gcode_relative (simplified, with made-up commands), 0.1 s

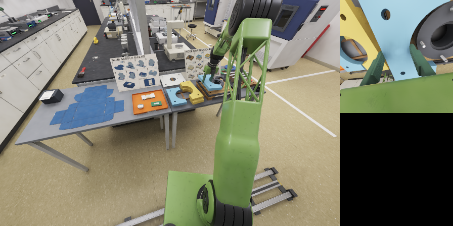R 940 -49 122, -3 9 -100, 35 -93 -9, 62. Base. Head 5 49. Camera 18 202 704, 66 6 -75, 9 -100 0

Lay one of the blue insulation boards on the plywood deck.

G91 G1 X-0.2 Y-0.5 Z-8.6 A0.0 B0.0 C0.0 S52.0
